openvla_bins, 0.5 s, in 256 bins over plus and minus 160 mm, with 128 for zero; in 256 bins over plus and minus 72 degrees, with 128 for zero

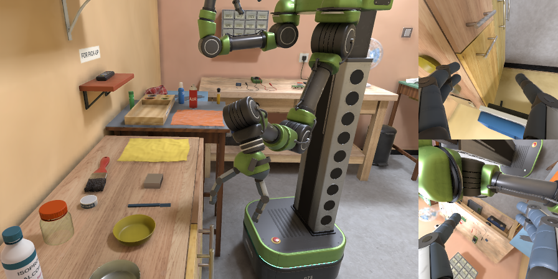R 195 -647 1348, 47 74 48, -78 60 -16, 96, tips 0 -57 146, 12 56 147, -12 56 147. L 65 170 707, -37 93 2, 92 37 -12, 97, tips 0 58 146, 12 -56 147, -12 -56 147. Base. Camera 1280, 2 -92 -38

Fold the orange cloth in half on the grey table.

80 180 114 133 75 88 115 128 141 128 128 117 128 128 117 128 120 82 204 125 185 138 123 128 118 128 128 137 128 128 137 128 128 128 128
